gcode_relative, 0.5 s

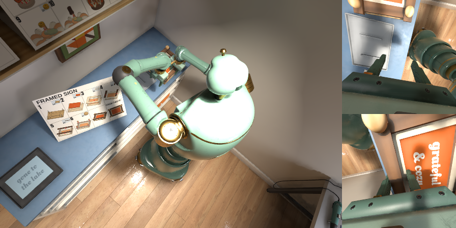R 467 -234 802, 1 0 -100, 97 26 1, 39. L 411 -8 923, 0 0 -100, -98 -19 0, 69. Base. Camera -12 515 1986, 16 -40 -90, -58 -78 24

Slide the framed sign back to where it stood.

T1 G91 G1 X46.7 Y-33.8 Z0.3 A0.1 B0.2 C4.9 S0.2
